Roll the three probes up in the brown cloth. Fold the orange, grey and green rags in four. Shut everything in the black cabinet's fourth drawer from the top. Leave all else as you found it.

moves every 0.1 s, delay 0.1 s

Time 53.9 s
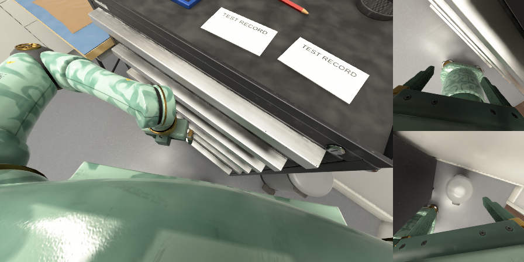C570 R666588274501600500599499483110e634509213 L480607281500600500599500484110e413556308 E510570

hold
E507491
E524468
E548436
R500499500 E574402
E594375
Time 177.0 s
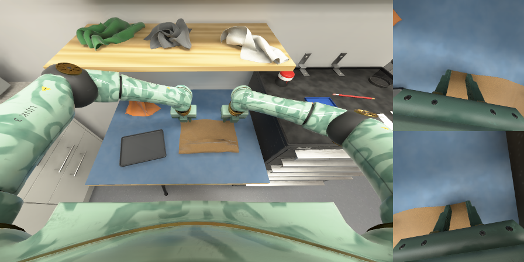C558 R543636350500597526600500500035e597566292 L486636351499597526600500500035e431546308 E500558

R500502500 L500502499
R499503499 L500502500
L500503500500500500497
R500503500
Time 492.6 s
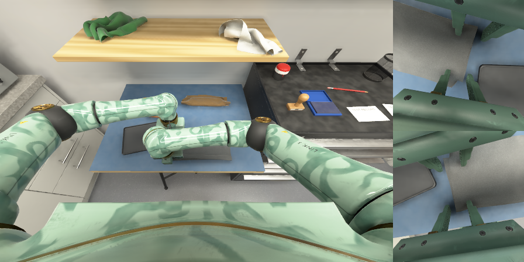C558 R475637301503599515600497503038e545576294 L474637324503600493400503497038e410565296 E500558

R500502499 L500502500
R500502500
R500502500 L500502500
hold
hold
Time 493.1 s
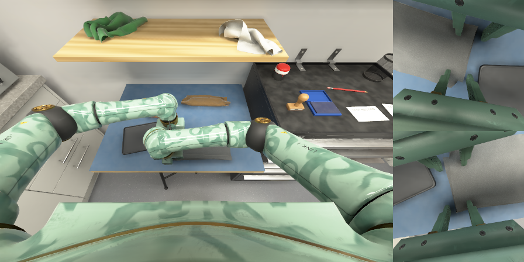C558 R475638301503599516600497503039e545577294 L474638324503600493400503497038e410565296 E500558

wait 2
R501502500500500500495 L501502500500500500495
R502502500 L502502500
R503502500500500501495 L502502500500499501496
R503502500 L502502500
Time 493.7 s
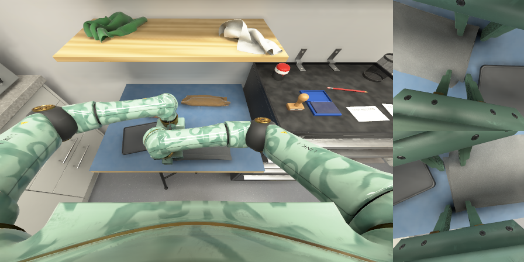C558 R475638301503599516600496503033e545577294 L475638324504600493400504497032e410566296 E500558

R503502500500500500496 L502502500500500500496
R503502500 L502502500
R503502500500501499496 L502502500500500500496
R504502500 L503502500
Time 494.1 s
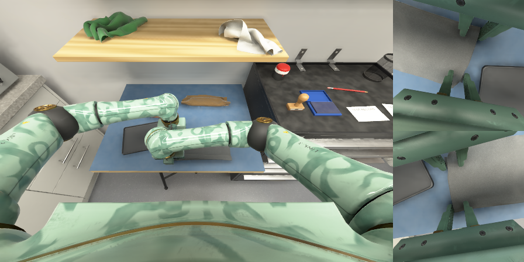C558 R476638301503599516600497503025e546577294 L476638324504600493400504497025e411566297 E500558

R503502500500500500496 L503502500500500500495
R504501500 L503502500500500499500
R503502500500500499497 L502501500500500499497
R503502500 L502502500
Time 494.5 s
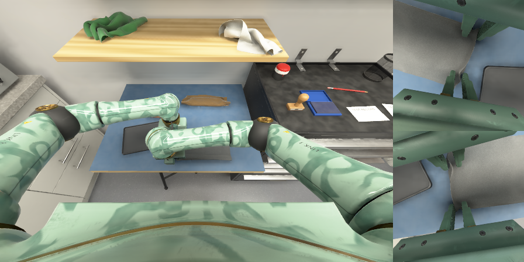C558 R477638301503599516600496503017e547577295 L477638324505600493400504497017e412566297 E500558

R503502500500500499497 L502502500500500500497
hold
R503502500500500500494 L502502500500500500494
R504502500500500500494 L503502500500500500494
